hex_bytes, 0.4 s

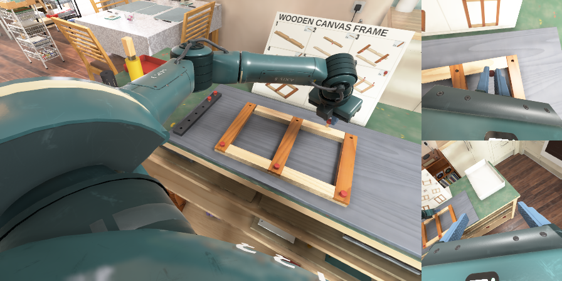R 487 48 -128, 57 65 51, 63 6 -78, 110. L 350 383 462, 42 85 32, 61 -1 -79, 13. Base. Head 51 46. Camera 1334, 0 72 70, 100 0 0

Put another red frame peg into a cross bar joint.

8008008008008008000008C1A729917A3801890FFF800800800800800
